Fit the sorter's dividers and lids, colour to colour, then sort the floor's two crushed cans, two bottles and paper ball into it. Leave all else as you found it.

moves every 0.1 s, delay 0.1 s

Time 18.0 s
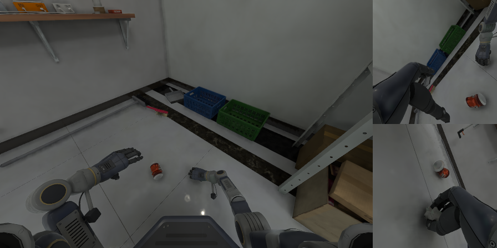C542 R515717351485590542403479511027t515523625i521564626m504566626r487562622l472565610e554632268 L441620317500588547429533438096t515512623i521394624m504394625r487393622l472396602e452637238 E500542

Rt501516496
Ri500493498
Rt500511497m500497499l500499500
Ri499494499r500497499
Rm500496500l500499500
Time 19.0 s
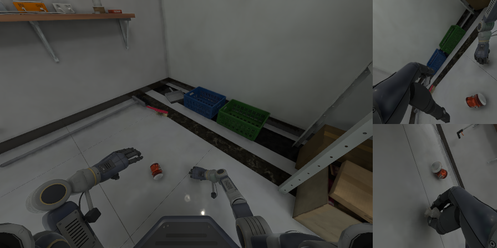C542 R515712351485590542403479511012t517531623i521557625m504559625r487556622l472556609e555633265 L441620317500588547429533438096t515512623i521394624m504394625r487393622l472396602e452637238 E500542

R504454497500501500500r501497499l500499500
R509451493500504501500t499503499r501497499l500498500
R514452489500506502500
R520455486500508502500t499503500
R523457483500509502500t499503500
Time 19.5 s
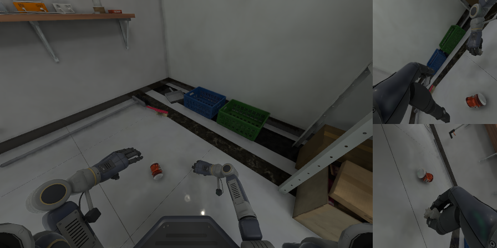C542 R520686347487589543404478517015t516528624i521557625m503559625r487554622l472554610e555636250 L441620317500588547429533438096t515512623i521394624m504394625r487393622l472396602e452637238 E500542

R524457482501510502500
R525458481501510503500i500498500r500497499
R525459481500509503500
R525459481500509502500
R525458481500510502500m501498500l500499500
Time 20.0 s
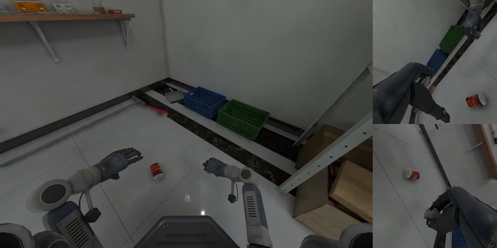C542 R534663336491589545410473534016t516527625i521557626m503558625r487553622l472553609e551636235 L441620317500588547429533438096t515512623i521394624m504394625r487393622l472396602e452637238 E500542

R525458482500510503500
R525458482500509502500
R525459481500509502500
R525459481500510502500
R525459482500510502500t499505499i500498499r500497500
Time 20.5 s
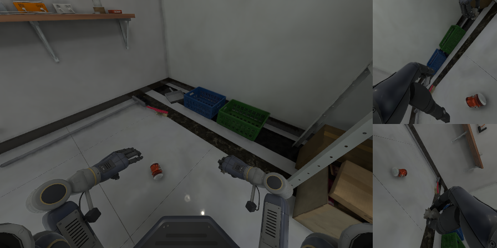C542 R548640326496588547419470550015t516527625i521557626m504558626r487552622l472552609e547635229 L441620317500588547429533438096t515512623i521394624m504394625r487393622l472396602e452637238 E500542

R524460483500509503500
R522464484500508502500
R518470487500506501500i500498500m500498500
R512479491500504501500 L500499499
R506490496
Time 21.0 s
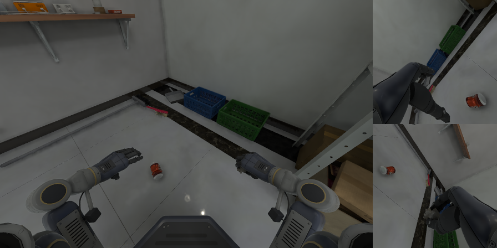C542 R560621317500588547429467562015t516527625i521556626m504558626r487551623l472552609e548636235 L441620317500588547429533438096t515512623i521394624m504394625r487393622l472396602e452637238 E500542

R502498499500501500500m500498499l500499500
R500500500i500497499
hold
B500500499
B500500496
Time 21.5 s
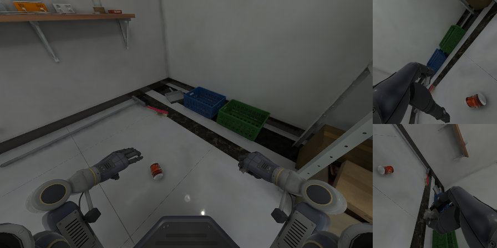C542 R560620317501588547430467563014t516527625i521556626m504557626r487551623l472551609e549636237 L440620317500588547429533438096t515512623i521394624m504394625r487393622l472396602e451637238 E500542

B500500491
B500500486
B500500482
B500500477
B500500473
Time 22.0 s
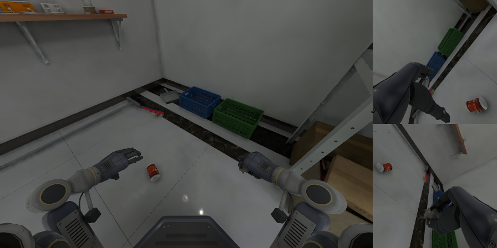C542 R560620317501588547430467563014t516527625i521556626m504557626r487551623l472551609e549636237 L440620317500588547429533438096t515512623i521394624m504394625r487393622l472396602e451637238 E500542

B500500468
B500500463
B500500459
B500500455
B500500451
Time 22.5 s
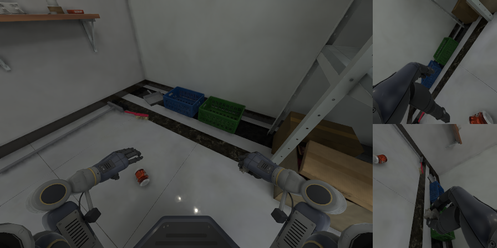C542 R560620317501588547430467563014t516527625i521556626m504557626r487551623l472551609e548636238 L441620317500588547429533438096t515512623i521394624m504394625r487393622l472396602e451637237 E500542

B500500447
B500500444
B500500440
B500500437
B500500434
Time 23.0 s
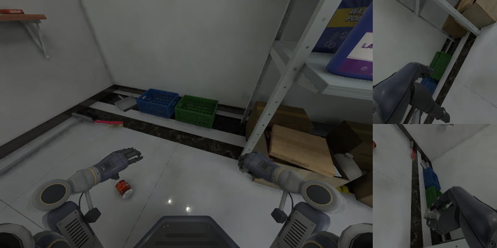C542 R560620317501588547430467563014t516527625i521556626m504557626r487551623l472551609e548636238 L441620317500588547429533438096t515512623i521394624m504394625r487393622l472396602e451637237 E500542

B500500431
B500500428
B500500425
B500500423
B500500422
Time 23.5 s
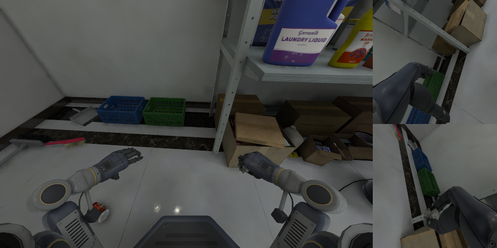C542 R560620317501588547430467563014t516527625i521556626m504557626r487551623l472551609e548636238 L440620317500588547429533438096t515512623i521394624m504394625r487393622l472396602e451637236 E500542

B500500420
B500500418
B500500417
B500500417
B500500416
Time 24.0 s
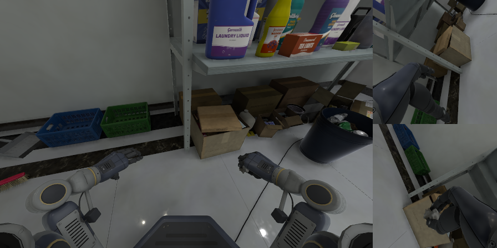C542 R560620317500588547430467563014t516527625i521556626m504557626r487551623l472551609e548636238 L440620317500588547429533438096t515512623i521394624m504394625r487393622l472396602e451637236 E500542

B500500415
B500500415
B500499416
B500499416
B500500416
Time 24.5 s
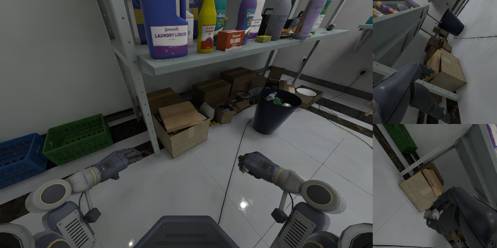C542 R560620317500588547430467563014t516527625i521556626m504557626r487551623l472551609e549636237 L440620317500588547429533438096t515512623i521394624m504394625r487393622l472396602e451637238 E500542

B500501417
B500500419
B500500421
B500500422
B500500424
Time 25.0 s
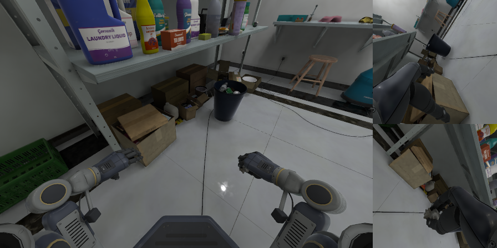C542 R560620317500588547430467563014t516527625i521556626m504557626r487551623l472551609e548636238 L440620317500588547429533438096t515512623i521394624m504394625r487393622l472396602e451637237 E500542

B500500427
B500500429
B500500432
B500500435
B500500438
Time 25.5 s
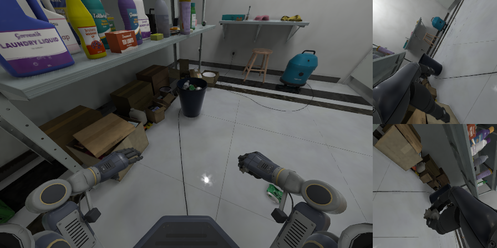C542 R560620317500588547430467563014t516527625i521556626m504557626r487551623l472551609e548636238 L440620317500588547429533438096t515512623i521394624m504394625r487393622l472396602e451637237 E500542

B500500441
B500500445
B500500449
B500500452
B500500456
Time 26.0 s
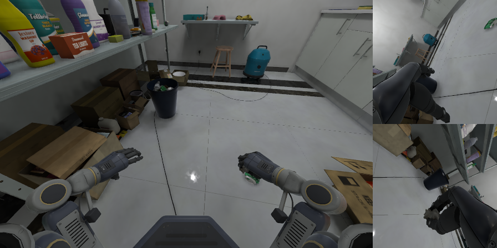C542 R560620317500588547430467563014t516527625i521556626m504557626r487551623l472551609e549636237 L440620317500588547429533438096t515512623i521394624m504394625r487393622l472396602e451637238 E500542

B500500461
B500500465
B500500469
B500500474
B500500479
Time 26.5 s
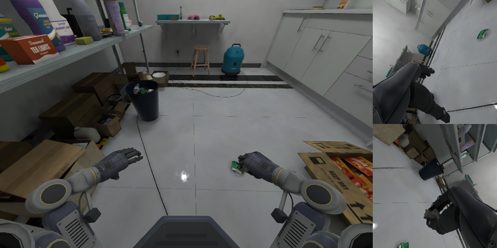C542 R560620317501588547430467563014t516527625i521556626m504557626r487551623l472551609e549636237 L440620317500588547429533438096t515512623i521394624m504394625r487393622l472396602e451637238 E500542

B500500484
B500500488
B500500493
hold
hold
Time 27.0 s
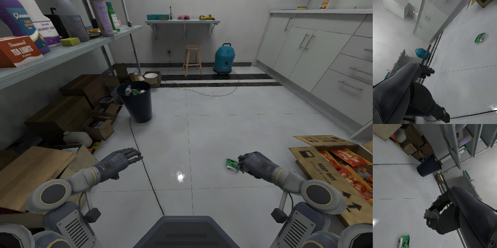C542 R560620317501588547430467563014t516527625i521556626m504557626r487551623l472551609e549636237 L440620317500588547429533438096t515512623i521394624m504394625r487393622l472396602e452637238 E500542

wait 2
B500500498
B500500493
B500500486
B500500480
B500500474
